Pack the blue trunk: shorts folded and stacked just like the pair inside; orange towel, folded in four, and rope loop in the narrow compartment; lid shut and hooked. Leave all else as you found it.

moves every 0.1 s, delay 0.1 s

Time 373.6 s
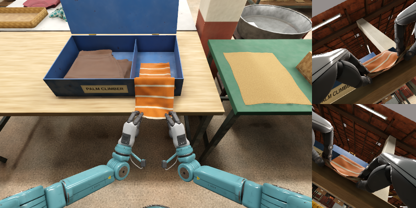C552 R512637340470520593499402521001t515534625i521550625m504551627e573609257 L483637342532520593498598479000t515465626i521450626m504450627e422609257 E500552

Rt502520493i498487495m501493496 Lt502479493i499513495m501509495
Rt504535483i497477488m501487492 Lt504465483i497522489m502514491
Rt507545475i497471483m501483490 Lt506455474i495529483m502518488
Li494527484m503517489
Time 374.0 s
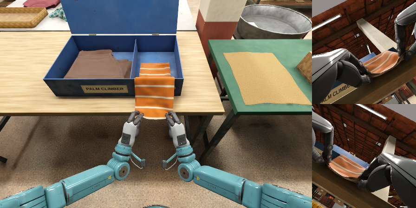C552 R512637340470520593499402521000t515535625i520549625m505551627e573609257 L483637342532520593498598479000t515464625i522452625m503451627e422609257 E500552

Lt506456475
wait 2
L500500500t506456475i495528483
R501497500498500499500 L500498499498500500500
R501494499497499499500 L500495498497500500500
R501490497495499499500 L500490496495501500500i495528483
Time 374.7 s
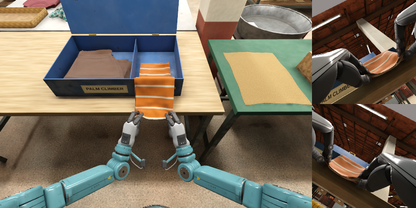C552 R512637340470521593499402522000t515536625i521549625m505551627e574609257 L483637342532521592498598478000t515463625i522452625m503451626e421609256 E500552

R500486496493498499500 L500486494493502501500
R500483495491498499500 L500482493491502501500t506456475
R501481495490498499500 L501480493490503501500m502514491
R501479494490497499500 L501479493490503501500
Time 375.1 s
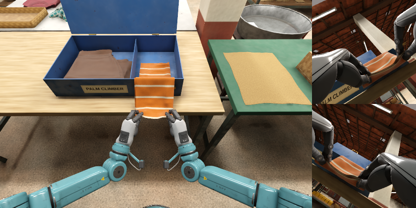C552 R512632339468530590497405531000t515536625i521549625m505551627e583608254 L483632339533531589496595469000t515463625i522451625m503454625e413608252 E500552

R501479494490498499500 L500479493490502501500
R500479494491499499500 L500479493491501501500
R500479494491499499500i496471483 L501479493491500501500
R500478495491500499500 L501478494491500501500
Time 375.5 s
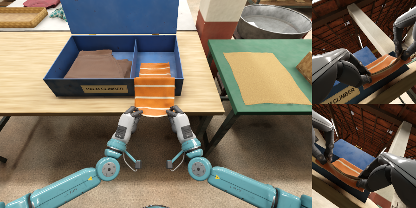C552 R512623336467544583494411545000t515537625i521549625m505549626e590606249 L483624336535544583493589455000t515463625i522452625m504453625e406606247 E500552

R500478495491500499500 L500478495491500501500
R500478495492500499500 L500478496492500501500
R501479496492500498500 L500478497492500501500
R501479498491500498500 L501479498491500502500
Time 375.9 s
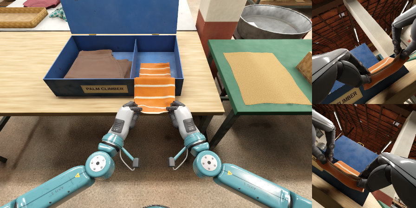C552 R512615333467555577493417556000t515537625i521549625m504549626e594605247 L483615334534555576492583444000t515463625i522452625m504453625e403606244 E500552

R500479500491500499500 L500479500491500502500
R500479501492500499500 L500480501492500501500
R500479503493500499500 L500479502493500501500
R500478504494500499500 L501479504493500501500
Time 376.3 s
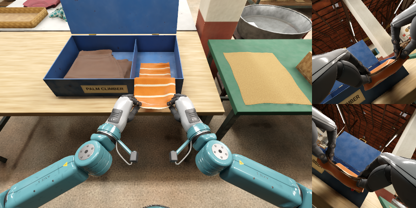C552 R513606333468564570492425566000t515537625i522549625m504549626e596602252 L483606333533564569490575435000t515463625i522452625m504454625e400603250 E500552

R500478505494500499500 L500478506493500501500
R500478507493500499500 L500478507493500501500
R500479508493500499500e499488525 L500479508493500501500
R500480508493500499500 L501480508493500501500
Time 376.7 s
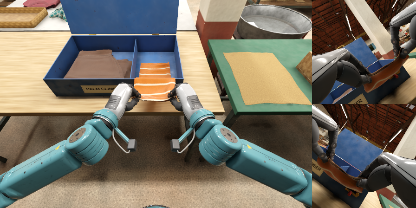C552 R513597335469571563490432572000t515537625i522549625m504549626e596599260 L483597335532571562489568428000t515463625i522452625m504454625e400599259 E500552

R500480508493500499500 L501480509494500501500
R500481509494500499500 L500481509494500501500
R500482510494500499500 L500482510494500501500
R500483511494501499500 L500483511494499501500
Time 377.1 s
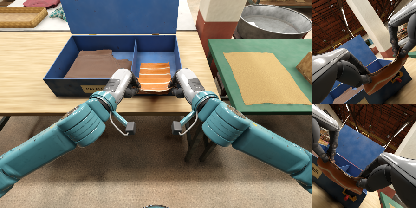C552 R513588338470578555489440579000t515537625i522549625m505549626e594593272 L484588339531578554488560421000t515463625i522452625m504454625e402594271 E500552

R500483513494501499500 L501483512494499500500
R501483515495501499500 L501483514495499500500e507486523
R501483516495501500500 L500483517495499501500
R500484518495501500500e494484519 L501485519495499501500
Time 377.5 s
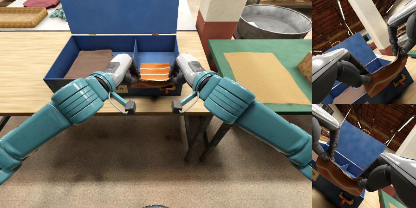C552 R513582343472582550490446584000t515537625i522549625m505549626e592589278 L484582343530582549488554417000t515463625i522452625m504454625e405590278 E500552

R500486519495501500500 L501486519495499500500
R501489520495501499500 L500489519495498500500
R501492520495501499500 L500491520495498501500
R501495520495501499500t506542476 L500495521495499501500
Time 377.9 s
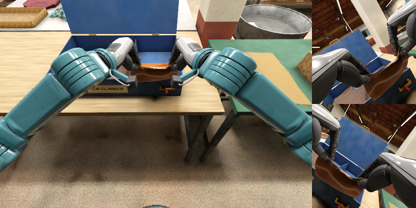C552 R513576351473586544491453588000t515537625i522549625m505549626e589583286 L484577351528586543489548413000t515463625i522452625m504454625e409585286 E500552

R500498520495501500500 L501497520495499501500
R500499520495502500500 L500499520495499500500
R500500521495502500500 L500500521495499500500
R500501522495501499500 L500502522495499500500
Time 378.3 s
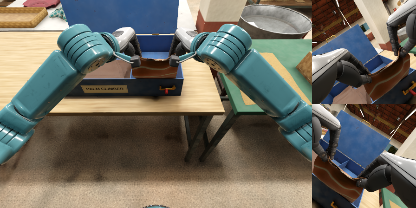C552 R513575359474589537492459591000t515537625i522549625m505549626e585579290 L484575359526589537490541409000t515463625i522452625m504454625e413581291 E500552

R500501522496501499500 L501502522495498501500
R501502521496501499500 L500502522495498501500
R501502521495501500500 L500502521495499500500
R500503521495501500500 L500502521496499500500
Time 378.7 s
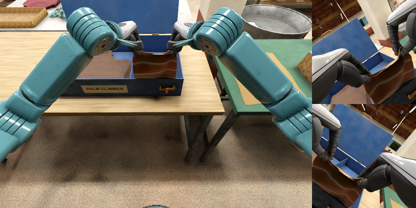C552 R514576368475592532493466594000t515537625i522549625m505549626e581575294 L485576368525592530492533406000t515463625i522452625m504454625e417577295 E500552

R500504520495501500500 L500504520496499500500
R500506519496500499500 L500506519496500501500
R500508519496500499500 L500508518495500500500
R500510519496500500500 L499509519495500500500
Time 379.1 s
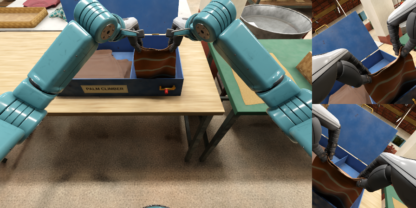C552 R514578376476594525494473596000t515537625i522549625m505549626e577572297 L485578376524594524492527404000t515463625i522452625m504454625e422573298 E500552

R500511518495500500500 L500511518496500500500
R500511516496500500500 L500511517496500501500
R500510514497500500500 L500511514496500501500
R500508510497500500500 L499508510
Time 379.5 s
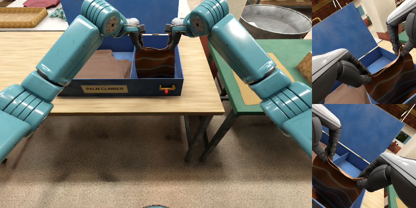C552 R514582383476595518494480598000t515537625i522549625m505549626e572569300 L485582384524595518492520402000t515463625i522452625m504454625e426570301 E500552

R500505507 L500506506499500500500
R500503503 L500503503
hold
hold
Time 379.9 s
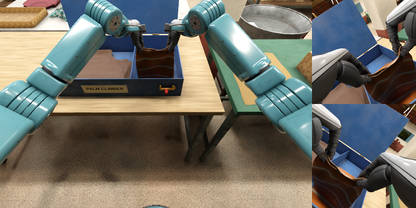C552 R514585387476596516494482598000t515537625i522549625m505549626e570568301 L485585387524596515492518402000t515463625i522452625m504454625e428569302 E500552

R500499500
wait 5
B501500500
R500500499 L500500499 B502500500
R500501498 L500500498 B502500500
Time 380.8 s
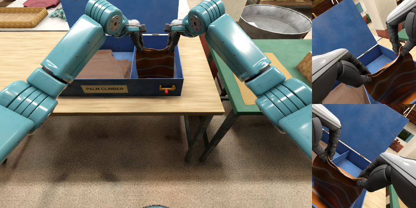C552 R514585387476596516494482598000t515537625i522549625m505549626e570568301 L485585387524596516492518402000t515463625i522452625m504454625e428569302 E500552

R500501497e504499500 L500501497 B503500500
R500500495 L500500495 B504500500
R500499495 L500500495499500500500e495500499 B506500500
R500501494 L500500494e494500499 B507500500
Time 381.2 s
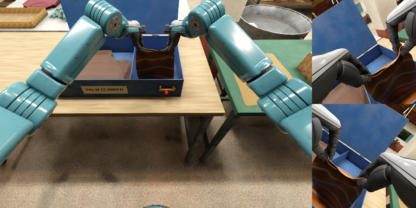C552 R514585385476596516494482598000t515537625i522549625m505549626e571568301 L485585385524596516492518402000t515463625i522452625m504454625e428570301 E500552

R501500493 L500499493 B507500500
R501500491 L500500491 B508500500
R500499490 L500500490 B509500500
R500501490499500499500 L500500490 B510500500
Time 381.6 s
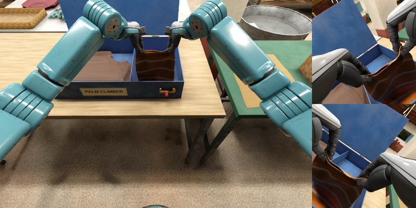C552 R514585382476596516494482598000t515537625i522549625m505549626e573569300 L485585382524596515492517402000t515463625i522452625m504454625e425570301 E500552

R500501490 L500501490 B510500501
R500500488 L500500488 B511500501
R500500487 L500500487 B512500500
R500500487 L500500487 B513500500
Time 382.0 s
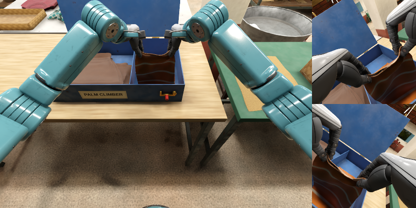C552 R514585377477596516494483598000t515537625i522549625m505549626e576572299 L485585377524596515492517402000t515463625i522452625m504454625e423573300 E500552

R500500486 L500500487 B514500500
R500500485 L499500485 B514500500
R500500485 L500500485 B514500500
R500500485 L500500484 B515500500
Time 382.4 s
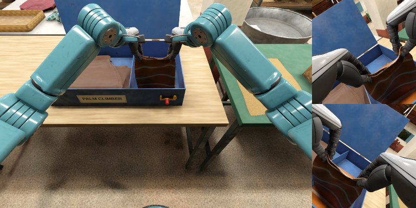C552 R514585371477596516494483598000t515537625i522549625m505549626e577573296 L485585372524596515492517402000t515463625i522452625m504454625e421575297 E500552

R500500484 L500500484 B516500501
R500501484 L500501484 B516500501
R500500483 L500500483 B516500500
R500499482 L500499482 B516500500
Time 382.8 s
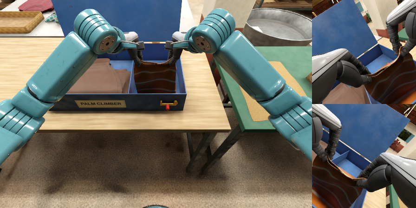C552 R514585365477596515494483598000t515537625i522549625m505549626e580576294 L485585365524596515492517402000t515463625i522452625m504454625e418577295 E500552

R501500482 L500500483 B517500500
R500501483 L500501483 B517500500
R500500483e507502496 L500500483 B517500500
R500500482e507501496 L500500482 B517500501
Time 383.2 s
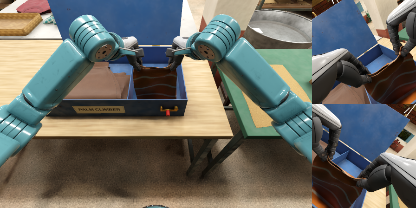C552 R514585357477596516494483598000t515537625i522549625m505549626e582578292 L485585358524596515492517402000t515463625i522452625m504454625e416580293 E500552

R500500482 L500500482 B517500501
R500500483 L500500483 B517500500
R500500483 L500500483 B517500500
R500500483 L500500483e494502497 B516500500
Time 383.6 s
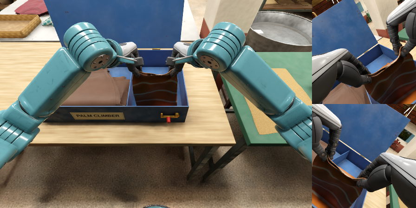C552 R513585350477596516494483598000t515537625i522549625m505549626e584579291 L484585350524596515492517402000t515463625i522452625m504454625e415582291 E500552

R500500483 L500500483e494501497 B516500500
R500500483 L500500483 B516500500
R500500484 L500500484 B515500501
R500501485 L500500485 B515500501
